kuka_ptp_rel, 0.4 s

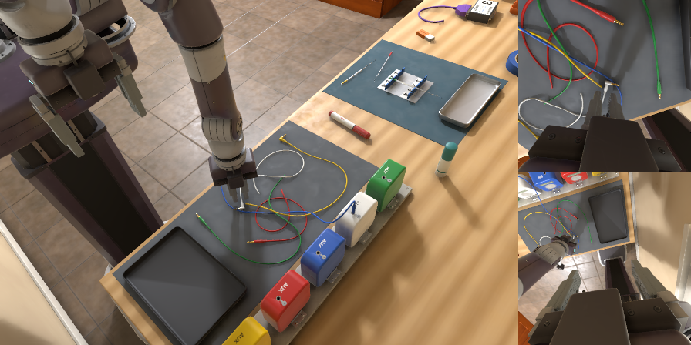R joints -40 22 -2 112 0 49 40, 347 50 379, 0 0 -100, 0 -100 0, 94. L joints 8 45 53 82 -64 -1 23, 354 229 29, 0 -1 -100, -54 -84 1, 15. Torso joints 898. Camera 809 -29 720, -52 37 -77, 69 72 -12

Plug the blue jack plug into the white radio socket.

L: PTP_REL {A1 -0.07, A2 0.14, A3 3.52, A4 -4.12, A5 0.01, A6 0.08, A7 -0.43}
